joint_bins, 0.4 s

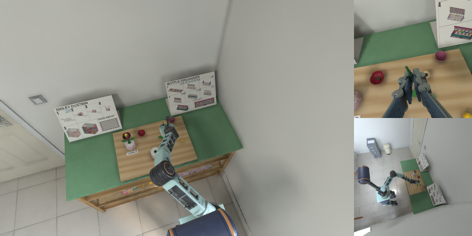R joints -44 54 -53 99 104 28 104, 727 83 183, 67 5 -74, 8 -100 0, 5. Torso joints 441. Camera -36 221 1522, 51 -16 -85, -30 -95 0

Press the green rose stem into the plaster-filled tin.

90 105 118 177 162 138 72 0 129
